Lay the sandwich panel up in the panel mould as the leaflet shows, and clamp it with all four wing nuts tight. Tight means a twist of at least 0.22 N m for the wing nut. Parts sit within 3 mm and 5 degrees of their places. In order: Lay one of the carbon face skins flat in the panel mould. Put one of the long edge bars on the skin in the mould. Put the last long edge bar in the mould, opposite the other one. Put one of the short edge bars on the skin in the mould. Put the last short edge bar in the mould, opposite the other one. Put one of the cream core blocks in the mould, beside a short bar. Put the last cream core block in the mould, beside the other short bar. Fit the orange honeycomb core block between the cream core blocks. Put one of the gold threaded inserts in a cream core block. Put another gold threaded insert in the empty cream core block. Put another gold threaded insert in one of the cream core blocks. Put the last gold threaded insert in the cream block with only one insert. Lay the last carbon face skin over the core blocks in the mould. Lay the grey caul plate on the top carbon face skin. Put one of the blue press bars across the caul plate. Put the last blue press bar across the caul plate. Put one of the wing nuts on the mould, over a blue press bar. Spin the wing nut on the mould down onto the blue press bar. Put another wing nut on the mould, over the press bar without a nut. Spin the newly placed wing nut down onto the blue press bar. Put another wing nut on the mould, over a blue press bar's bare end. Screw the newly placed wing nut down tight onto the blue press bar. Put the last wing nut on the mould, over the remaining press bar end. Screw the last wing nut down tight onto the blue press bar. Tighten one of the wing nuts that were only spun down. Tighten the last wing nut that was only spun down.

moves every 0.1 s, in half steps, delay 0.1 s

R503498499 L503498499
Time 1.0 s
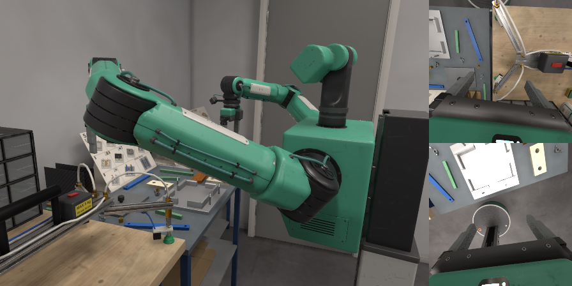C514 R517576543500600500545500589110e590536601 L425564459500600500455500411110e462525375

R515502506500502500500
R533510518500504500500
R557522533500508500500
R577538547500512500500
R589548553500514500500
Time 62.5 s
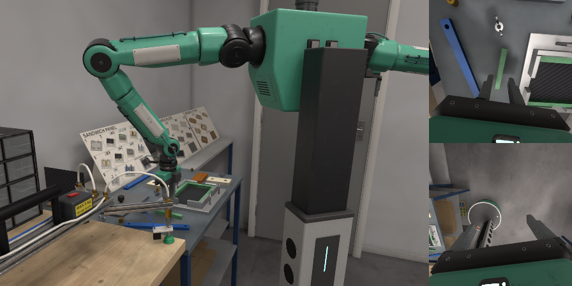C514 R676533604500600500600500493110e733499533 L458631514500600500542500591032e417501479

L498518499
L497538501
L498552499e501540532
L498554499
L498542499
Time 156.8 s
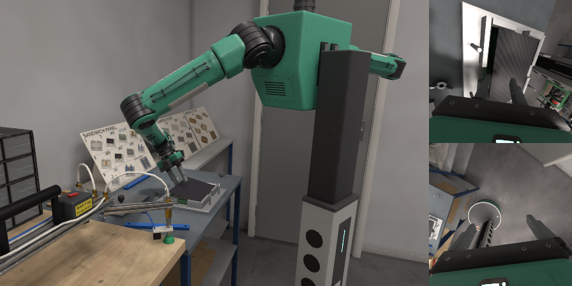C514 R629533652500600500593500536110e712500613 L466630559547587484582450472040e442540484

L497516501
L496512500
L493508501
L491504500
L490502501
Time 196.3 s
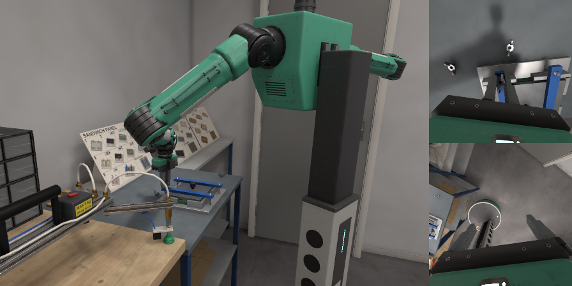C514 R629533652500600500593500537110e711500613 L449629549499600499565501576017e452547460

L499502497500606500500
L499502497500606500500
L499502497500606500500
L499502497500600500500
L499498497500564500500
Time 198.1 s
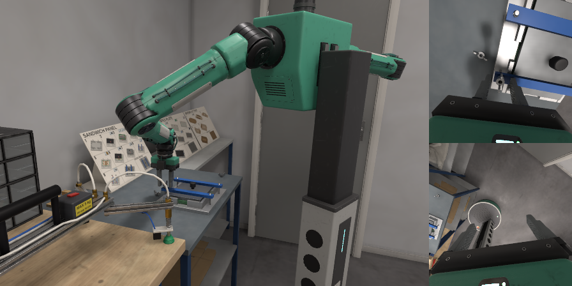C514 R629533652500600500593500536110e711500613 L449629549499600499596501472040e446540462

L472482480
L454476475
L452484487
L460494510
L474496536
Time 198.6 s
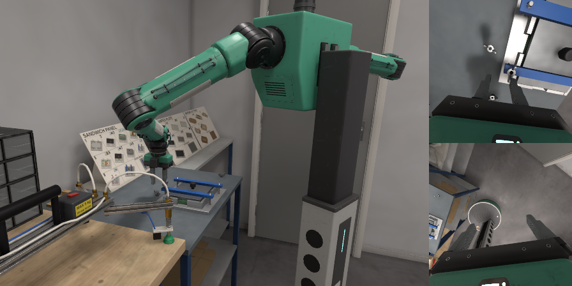C514 R629533652500600500593500536110e712500613 L441626546499600499596501472041e444536461

L492498548
L516498550
L534500537502500501500
L544500511
L541500484
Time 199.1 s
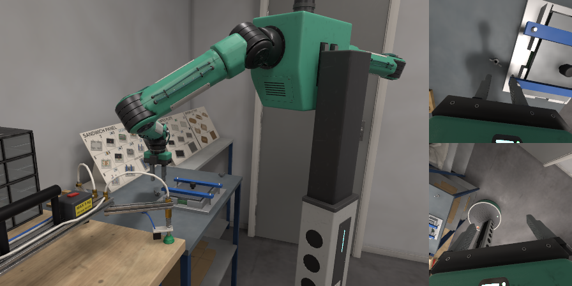C514 R629533652500600500593500537110e711500613 L441626556499600499596501472040e444540468

L528498461
L510500448
L486500447
L465500460
L458500486
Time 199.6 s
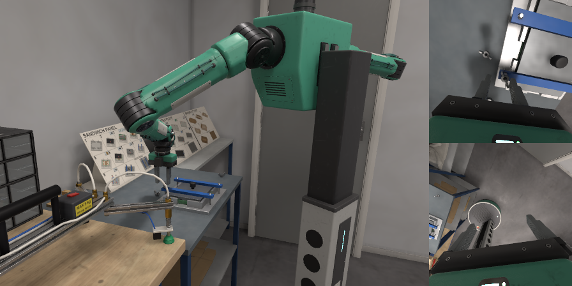C514 R630533652500600500593500536110e712500613 L446626548498600500596502472040e445537461

L463500514
L475500537
L496498548
L520498547
L535498533
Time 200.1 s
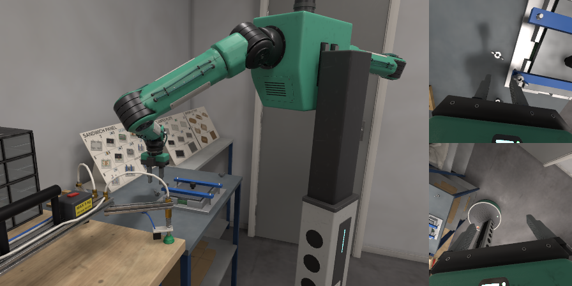C514 R629533652500600500593500537110e711500613 L439626552499600499596501472040e444538465

L542500507
L537500482
L527500460
L508500447
L483500447
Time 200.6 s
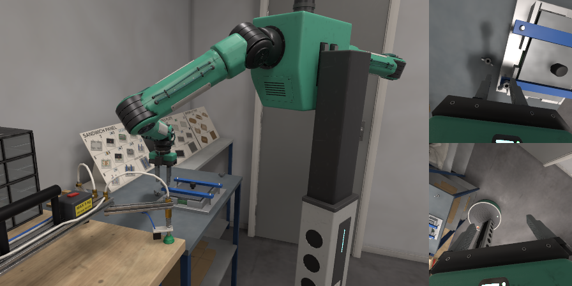C514 R629533652500600500593500536110e712500613 L446626553498600500596502472039e445540465

L464500462
L457500490
L464498517
L478498540
L498498549
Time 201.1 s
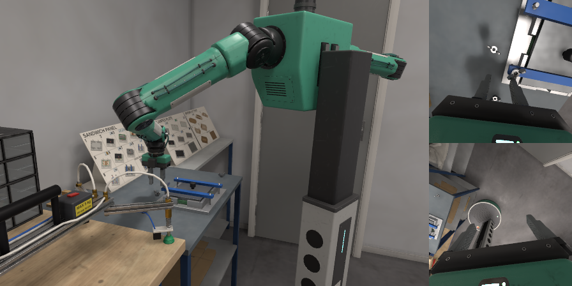C514 R629533652500600500593500536110e711500613 L439626547499600500596501472041e444537461

L522500546
L538500530
L545498502
L536498476
L522498455
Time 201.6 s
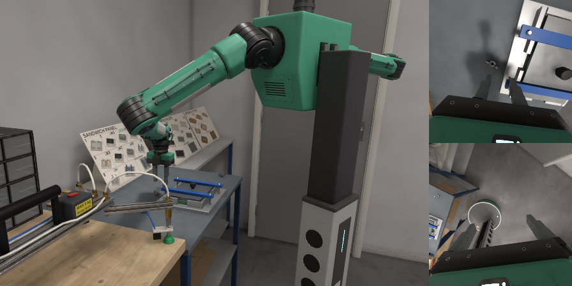C514 R629533652500600500593500536110e711500613 L444626556498600499596502472039e445541468

L502500446
L480500448
L464500466
L457500495
L465500522
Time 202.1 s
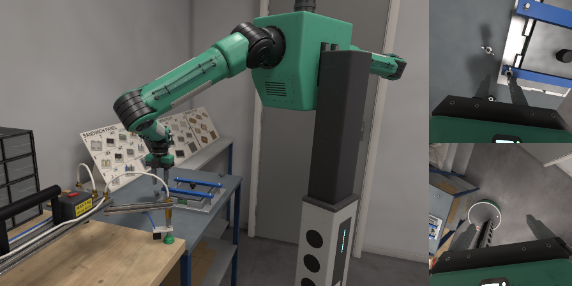C514 R630533652500600500593500536110e712500613 L443626546499600500596501472041e445537459

L480498541
L503498549
L525498541
L533494527
L522482510
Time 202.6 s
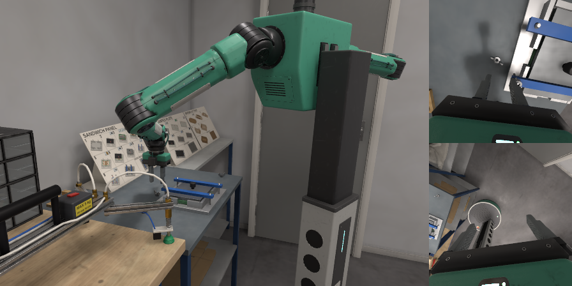C514 R629533652500600500593500537110e711500613 L440627555499600500596501472040e444540467

L511476501
L504482497
hold
hold
hold
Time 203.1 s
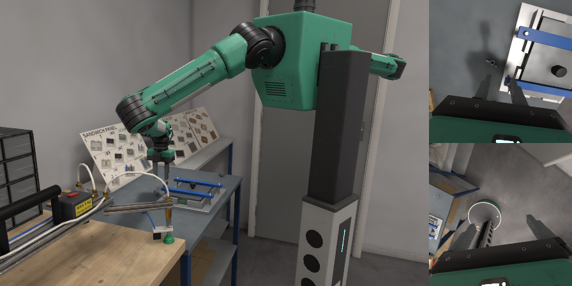C514 R629533652500600500593500536110e712500613 L443623556499600500596501472040e444540467

L494492478500518500500
L488484455500540500497
L479486427500566500500
L475494409501584498500
L470500397501594498500
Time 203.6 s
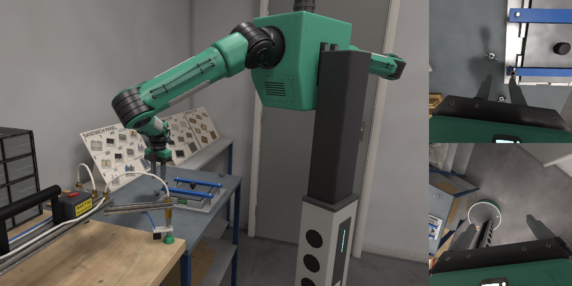C514 R629533652500600500593500536110e712500613 L441621548498600500585501447037e443534461

L472504398499596497497
L472520401498592499500
L476538411500582500500
L483554439500556500500
L492554468500530500500
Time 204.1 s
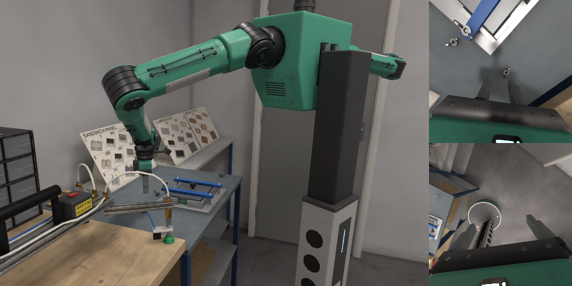C514 R629533652500600500593500536110e711500613 L433625523499600500518500402034e443520445

L499536490
L499512497500502500500
hold
hold
L504514500
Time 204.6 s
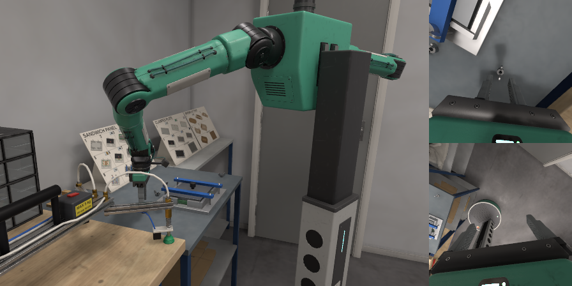C514 R629533652500600500593500536110e711500613 L431633519499600500505500400034e444522445

L504532500
L504544500
L503544499501498498500e500524521
L504534500
L501520498500500500500
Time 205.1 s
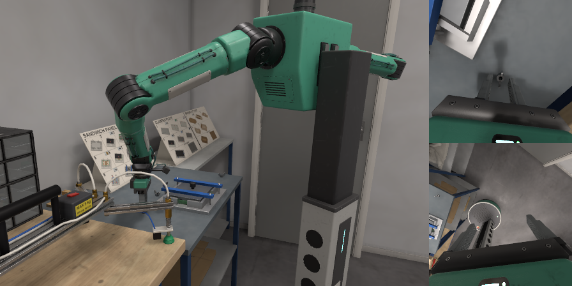C514 R629533652500600500593500536110e711500613 L432642519500600500506500400034e444527449

hold
L501502498
hold
L501498498500500500466
L501498498
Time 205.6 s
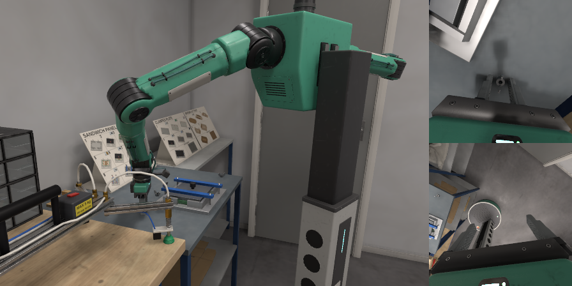C514 R629533652500600500593500536110e711500613 L432645519500600500506500400034e444529450

hold
hold
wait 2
L501470498
L503438499
L503410504500498500500
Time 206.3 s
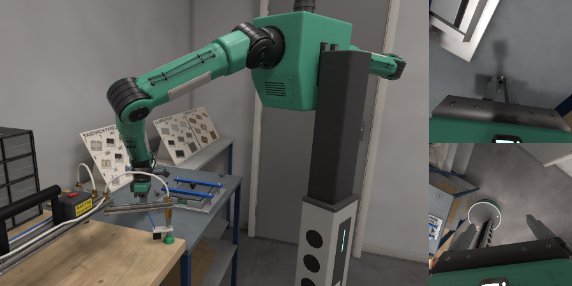C514 R629533652500600500593500536110e711500613 L432643519500600500506500400017e444528449

L506396510500492500500
L516402534500478500500
L528422561500464500500
L539456587498450499500
L545486602498442499500
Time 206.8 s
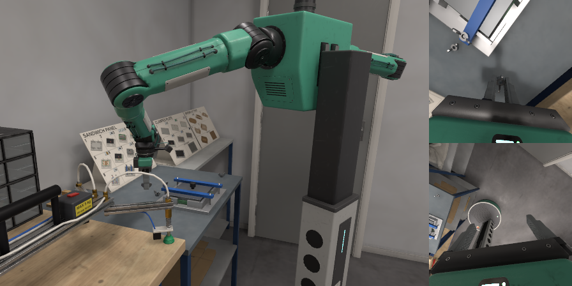C514 R629533652500600500593500536110e711500613 L436619526500600500520500402017e442519445

L549504607500440500500
L547510606502440501500
L548510604502438501500e504564589
L548510604500438500500
L546512603500438500500
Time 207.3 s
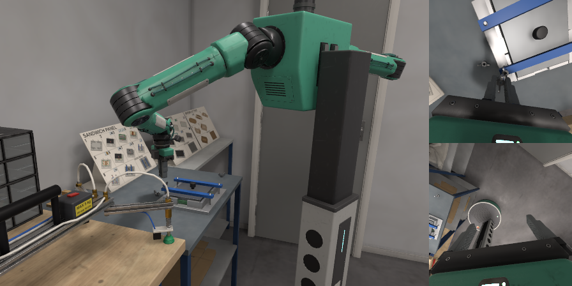C514 R629533652500600500593500536110e711500613 L448619554500600500569500427017e442535465

L546516600500442500500
L536520579501454503500
L525522555501468503500
L513518526502482501500
L504512505
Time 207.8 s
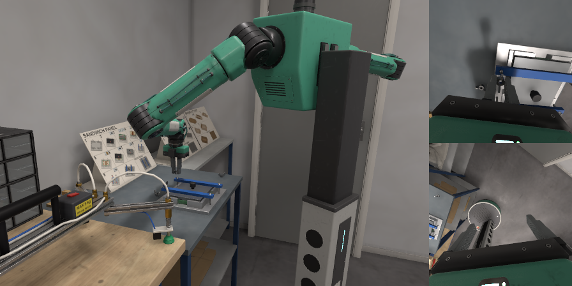C514 R629533653500600500593500537110e711500613 L458624577500600500594500465017e447549486

L500506496
L500504496
hold
hold
hold
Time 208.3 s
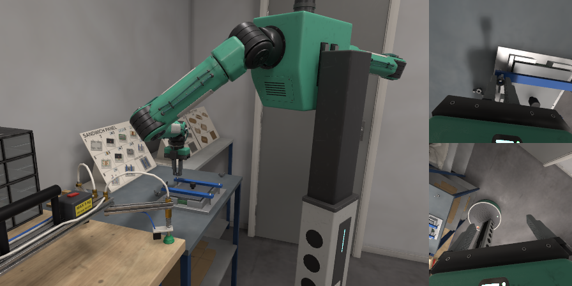C514 R629533652500600500593500536110e712500613 L459626578500600500595500468017e448550487

hold
hold
L499498497
hold
L497498496
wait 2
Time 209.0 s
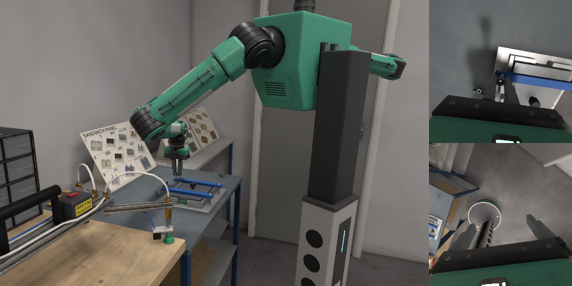C514 R629533652500600500593500536110e712500613 L458626577500600500595500468017e448550487

hold
L501500498500498500500
L503504499502496501500
L504508497502496501500
L503508495
L500508496
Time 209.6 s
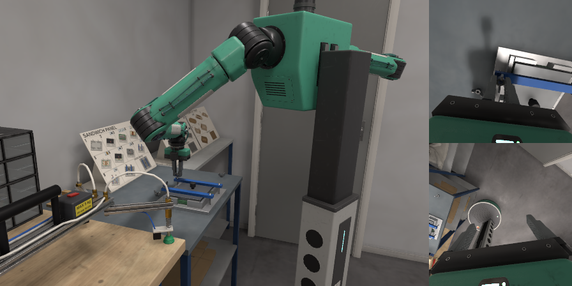C514 R629533652500600500593500536110e712500613 L459628577499600501595501470017e449551487

L497508496
L499508497
L499498497
hold
hold
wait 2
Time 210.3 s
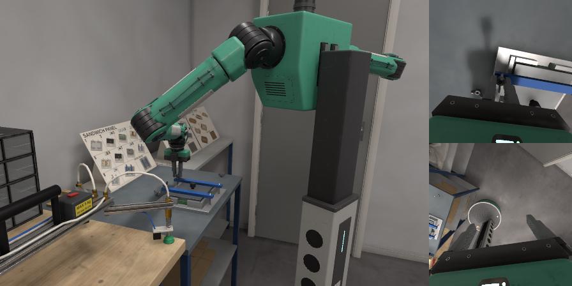C514 R629533652500600500593500536110e712500613 L459629577500600501595501470017e449551487

hold
L500498496500506500500
L500500496500542500500
L500502496500582500500
L500502496500602500500
L500502496500604500500
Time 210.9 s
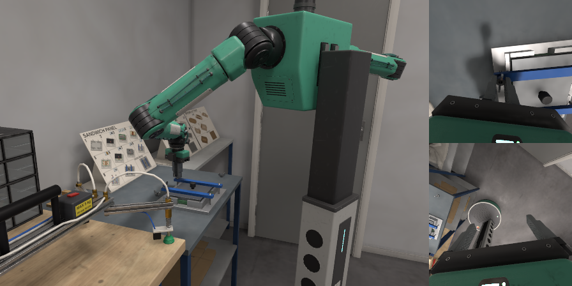C514 R629533652500600500593500536110e712500613 L459629578500600501577501436017e447549488

L501502494500604500500
L501502494500606500500
L499502493500606500500
L499502493500598500500
L499498493500562500500
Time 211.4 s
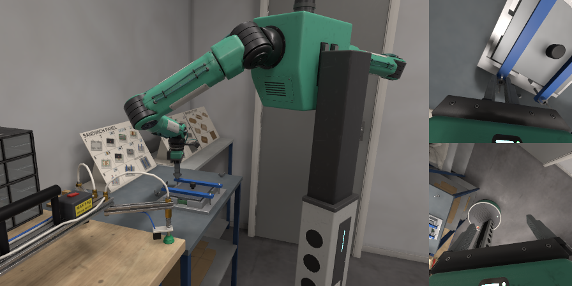C514 R629533652500600500593500536110e712500613 L459629578500600501492501400017e443542491

L499494493
L499494493500504500500
hold
hold
L500498496500500500500
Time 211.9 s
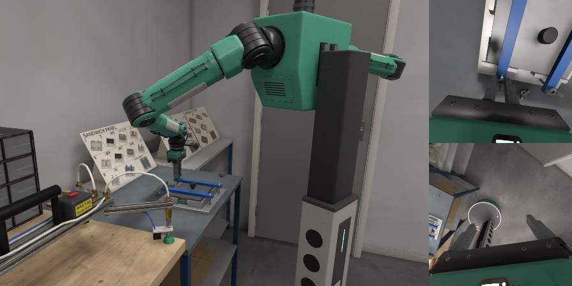C514 R629533652500600500593500536110e712500613 L459629578501600501473501404017e441540492

hold
hold
hold
L499498497500500500500
hold
hold
hold
L499498497500500500500
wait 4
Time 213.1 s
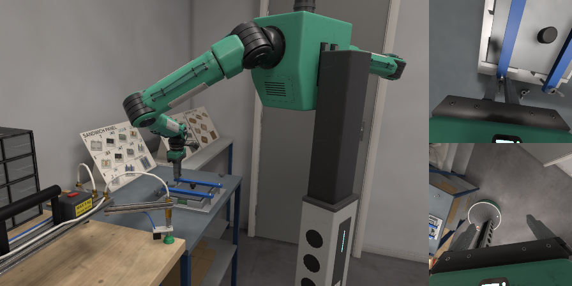C514 R629533652500600500593500536110e712500613 L459629578501600501472501404017e441540492

L499498497500500500523
hold
hold
hold
L494494506500498500500
L480484523499496502500
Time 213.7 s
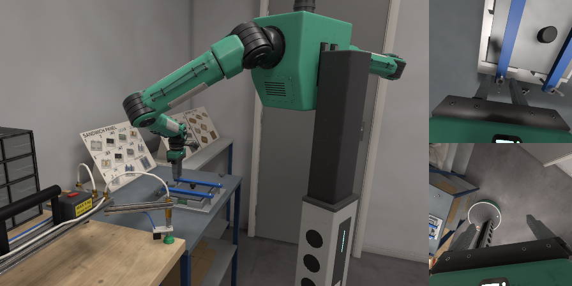C514 R629533652500600500593500536110e712500613 L459629578501600501472501404040e441540492

L477482538
L490488543499500502500
L512496536
L536496522
L551498503
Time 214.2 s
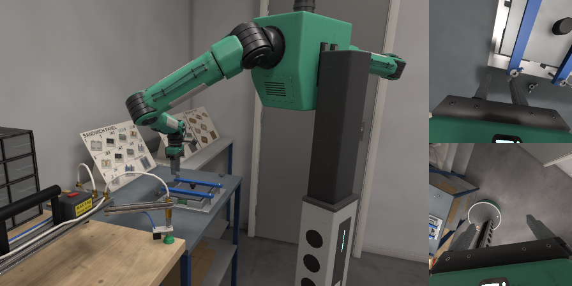C514 R629533652500600500593500537110e711500613 L456626586499600499473499404041e442540500

L552498480
L543500467
L515500456
L485500460
L463500471
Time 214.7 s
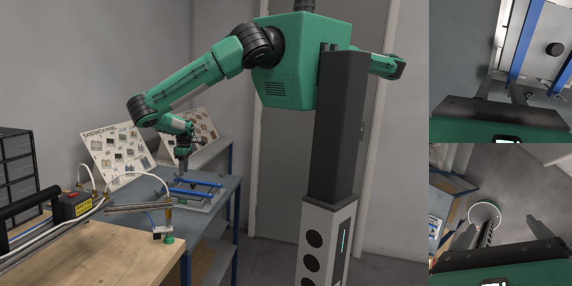C514 R630533652500600500593500536110e712500613 L465626582499600500473500404039e442541497

L450500491
L449500513
L460500531
L488500539
L518498535
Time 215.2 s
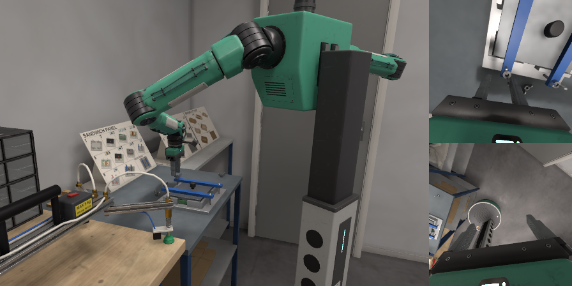C514 R629533652500600500593500537110e712500613 L455626582500600500473500404040e441539496

L541498520
L552498501
L551498478
L538498464
L509500455
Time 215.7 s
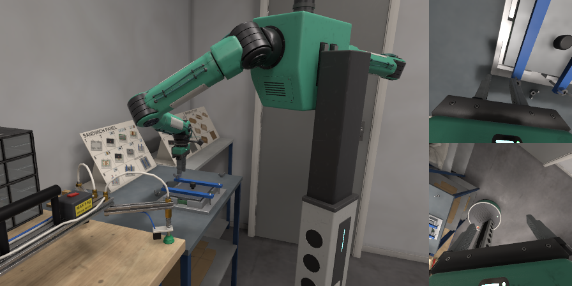C514 R629533652500600500593500536110e712500613 L465626585499600500473500404040e443542499

L480500462
L457502474
L448500494
L449500518
L466498534
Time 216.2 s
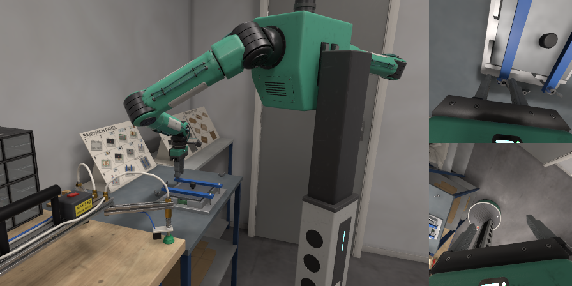C514 R630533652500600500593500536110e712500613 L459627579500600500473500404040e441540494

L494498540
L521498532
L543498517
L554498498
L550498475
